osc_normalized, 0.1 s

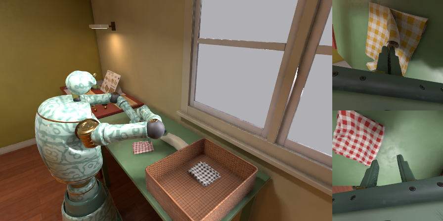R 426 -170 128, 4 -1 -100, 26 -97 2, 39. L 456 128 37, 4 67 -74, -5 -74 -68, 3. Base. Camera -64 -1049 819, 54 73 -43, 80 -60 0

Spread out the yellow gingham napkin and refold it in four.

[0.000, 0.000, 0.000, 0.000, 0.000, 0.000, 0.29, 0.000, -0.010, -0.017, 0.004, 0.000, 0.004, 0.92, 0.000, 0.000, 0.000]
